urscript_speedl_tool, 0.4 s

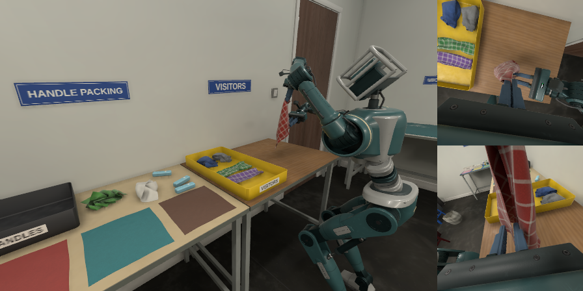R 445 262 1242, -71 44 -55, -61 0 79, 15. L 418 102 1229, -16 97 20, 80 1 60, 2. Base. Camera 1287, -1 30 95, 100 2 0

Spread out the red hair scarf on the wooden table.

speedl(in_tool([-0.016, 0.000, -0.008, 0.00, -0.07, 0.00]), a=5) # right
rq_move(219) # right
speedl(in_tool([0.000, 0.000, 0.000, 0.00, 0.00, 0.00]), a=5) # left
rq_move(255) # left
set_base([0.000, 0.000, 0.000])
